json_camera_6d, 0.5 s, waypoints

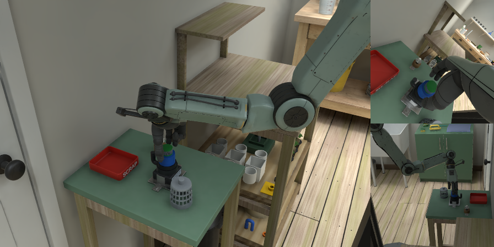R -57 75 1107, -1 85 53, 36 -49 79, 68, tips 20 12 149, 31 99 150, 8 99 150, -13 48 79. Camera 772, 1 -85 -53
{"arm": {"position": [-0.057, 0.075, 1.107], "rotation": [-0.935, -0.194, 0.297, 0.355, -0.494, 0.794], "gripper": 0.068, "thumb": [0.020, 0.012, 0.149], "index": [0.031, 0.099, 0.150], "middle": [0.008, 0.099, 0.150], "ring": [-0.013, 0.048, 0.079]}}

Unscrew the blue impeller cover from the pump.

{"arm": {"position": [-0.057, 0.091, 1.116], "rotation": [-0.935, -0.196, 0.296, 0.355, -0.493, 0.794], "gripper": 0.051, "thumb": [0.020, 0.020, 0.149], "index": [0.031, 0.089, 0.150], "middle": [0.008, 0.089, 0.150], "ring": [-0.014, 0.048, 0.079]}}
